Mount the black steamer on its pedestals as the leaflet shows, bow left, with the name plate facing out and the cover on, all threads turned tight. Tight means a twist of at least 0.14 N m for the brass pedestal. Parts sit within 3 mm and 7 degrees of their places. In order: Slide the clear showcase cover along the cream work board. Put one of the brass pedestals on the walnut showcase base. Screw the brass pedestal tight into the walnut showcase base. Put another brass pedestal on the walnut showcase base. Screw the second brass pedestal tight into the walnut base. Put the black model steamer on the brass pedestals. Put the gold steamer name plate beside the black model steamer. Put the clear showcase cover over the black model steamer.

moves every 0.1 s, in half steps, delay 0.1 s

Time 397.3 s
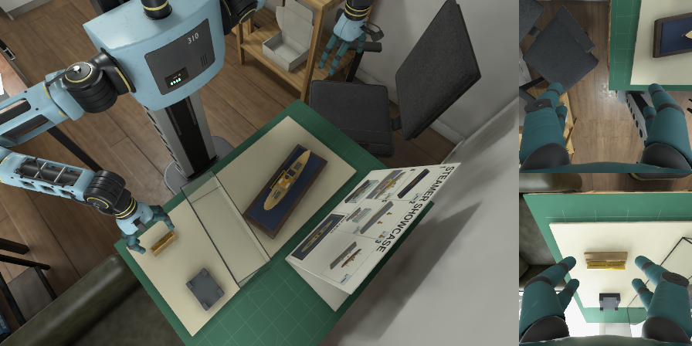C563 R423698302519596480573500569079t518452631i519548631m481548631r481452632e341631334 L559650421500600500428500431112t519566631i519434631m481434631r481566631e540617491

R499544502
R499540502
R499530502
R499520502
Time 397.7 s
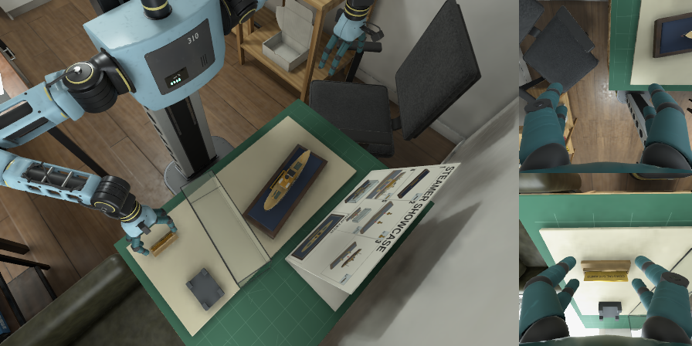C563 R424705302519596480573500569079t518452631i519548631m481548631r481452632e342631332 L559650421500600500428500431112t519566631i519434631m481434631r481566631e540618491

hold
hold
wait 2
Rt500511500i500489500m500489500r500511500
hold
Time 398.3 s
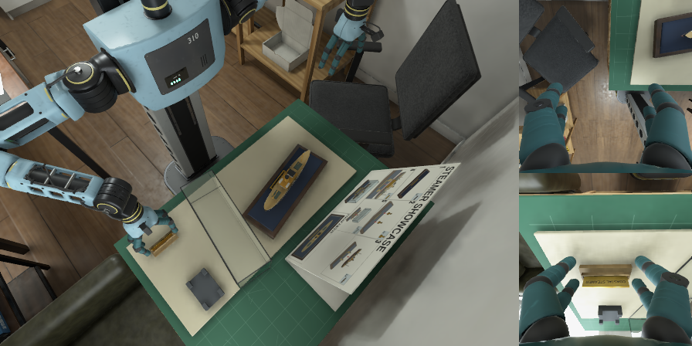C563 R424707302519596480573500569079t518452631i519548631m481548631r481452632e343631331 L559650421500600500428500431112t519566631i519434631m481434631r481566631e540618491

Rt500510500i500489500m500489500r500510500
Rt500500499i500498500m500498500r500502500
Rt500499500i500499500m500496500r500504500
hold
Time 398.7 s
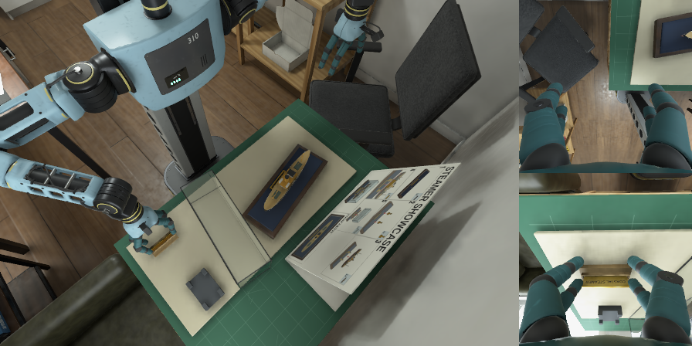C563 R424707302519596480573500569059t518462631i519538632m481542631r481458632e343631331 L559650421500600500428500431112t519566631i519434631m481434631r481566631e540618491

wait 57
R498498501
R498496501
R498490501
R499480502
R501460502
R503436503
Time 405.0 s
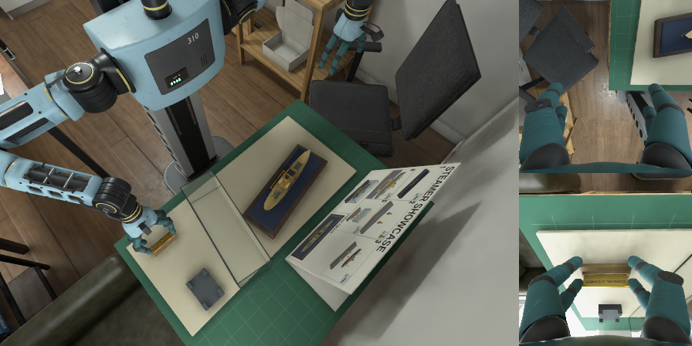C563 R424706302519596480573500569060t518461631i519538632m481541631r481458632e342631332 L559650421500600500428500431112t519566631i519434631m481434631r481566631e540618491

R510408507
R519386514500498500500
R533374522
R547372530500496500500
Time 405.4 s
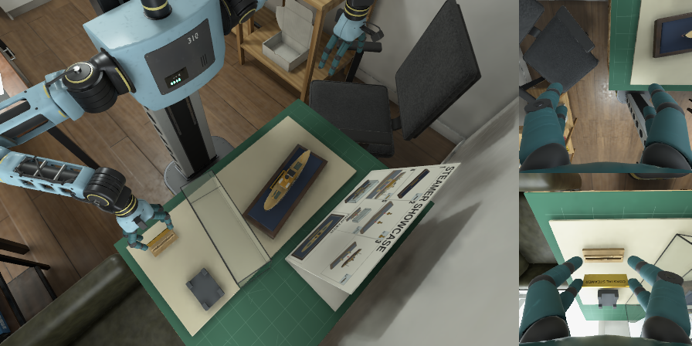C563 R425693302519596480573500569060t518461631i519538632m481541631r481458632e341631333 L559650421500600500428500431112t519566631i519434631m481434631r481566631e540617491

R564378537500496500500
R580386546500494500500
R595400554500494500500
R605414561500492500500e615458412
